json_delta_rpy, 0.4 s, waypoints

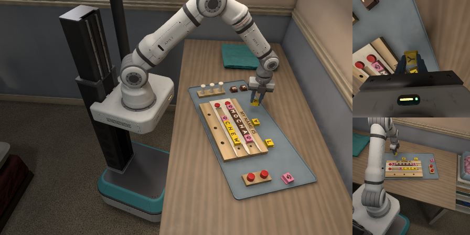R 576 236 76, 0 0 -100, 98 20 0, 27. Base. Camera 512 -708 826, -25 66 -71, 93 36 1

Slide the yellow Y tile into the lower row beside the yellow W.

{"arm": {"position": {"x": 2.3, "y": -87.9, "z": 5.9}, "rotation": {"roll": -0.1, "pitch": -0.2, "yaw": -42.7}, "grip": 0.17}, "base": {"forward": 0.2, "left": 0.0, "turn_left": 0.0}}
